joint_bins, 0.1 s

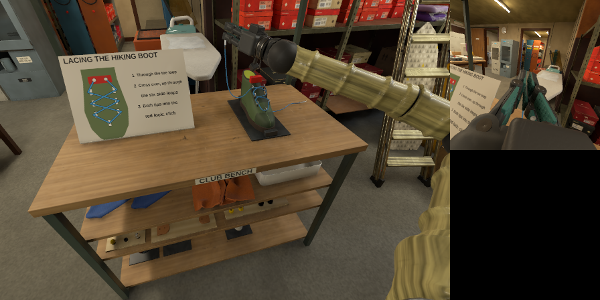R joints 98 70 97 112 -163 -25 87, 861 -327 331, 94 32 13, 34 -93 -17, 5. Torso joints 411. Camera 130 -31 470, 72 -28 -63, -36 -93 0

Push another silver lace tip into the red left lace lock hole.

116 128 140 126 128 133 122 0 128
